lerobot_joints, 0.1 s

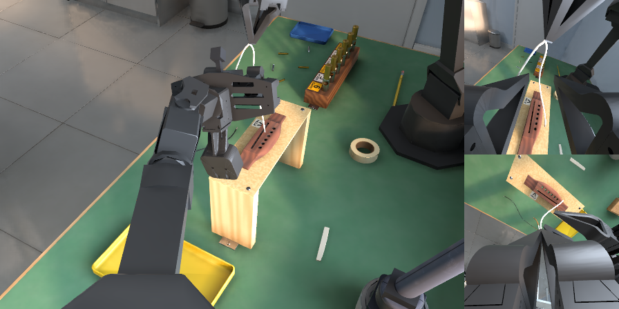R joints 53 17 45 -1 110 11, 326 -120 333, 10 9 -99, -67 75 0, 0. L joints 58 17 83 74 26 116, 314 -98 280, 10 -95 -29, -95 -18 26, 33. Camera 34 399 672, 38 -61 -70, -85 -53 0
{"right_j1.pos": 53.4, "right_j2.pos": 17.2, "right_j3.pos": 45.4, "right_j4.pos": -1.4, "right_j5.pos": 109.6, "right_j6.pos": 11.0, "right_grip.pos": 0, "left_j1.pos": 58.0, "left_j2.pos": 17.5, "left_j3.pos": 83.4, "left_j4.pos": 73.6, "left_j5.pos": 26.1, "left_j6.pos": 115.6, "left_grip.pos": 49}

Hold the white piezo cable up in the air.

{"right_j1.pos": 54.8, "right_j2.pos": 20.8, "right_j3.pos": 39.4, "right_j4.pos": -1.6, "right_j5.pos": 112.0, "right_j6.pos": 12.2, "right_grip.pos": 0, "left_j1.pos": 58.0, "left_j2.pos": 17.5, "left_j3.pos": 83.4, "left_j4.pos": 73.6, "left_j5.pos": 26.1, "left_j6.pos": 111.6, "left_grip.pos": 50}
